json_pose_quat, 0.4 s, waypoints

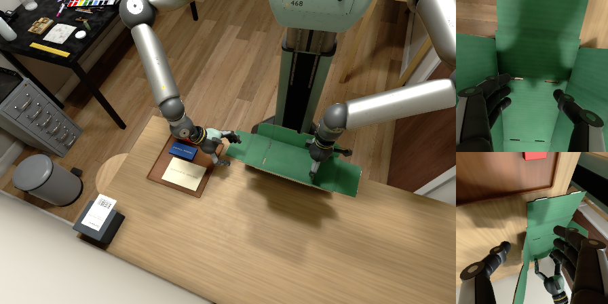R 477 -197 892, -19 58 -79, -97 4 26, 72, tips 0 -46 145, 23 44 147, 0 44 146, -23 44 147. L 431 115 859, 1 0 -100, 100 -9 1, 72, tips 0 46 145, 23 -43 146, 0 -44 146, -23 -44 146. Base. Camera 915 12 1774, -43 -22 -88, -29 95 -9
{"right": {"position": [0.477, -0.197, 0.892], "rotation": [0.128, -0.628, 0.709, 0.294], "gripper": 0.072, "thumb": [0.000, -0.046, 0.145], "index": [0.023, 0.044, 0.147], "middle": [0.000, 0.044, 0.146], "ring": [-0.023, 0.044, 0.147]}, "left": {"position": [0.431, 0.115, 0.859], "rotation": [0.003, 0.738, 0.675, 0.002], "gripper": 0.072, "thumb": [0.000, 0.046, 0.145], "index": [0.023, -0.043, 0.146], "middle": [0.000, -0.044, 0.146], "ring": [-0.023, -0.044, 0.146]}, "base": [0.000, 0.000, 0.000]}

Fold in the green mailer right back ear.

{"right": {"position": [0.474, -0.193, 0.869], "rotation": [0.170, -0.722, 0.641, 0.199], "thumb": [0.000, -0.045, 0.145], "index": [0.023, 0.043, 0.147]}, "left": {"position": [0.426, 0.079, 0.860], "rotation": [0.003, 0.739, 0.674, 0.001], "index": [0.023, -0.044, 0.146]}}
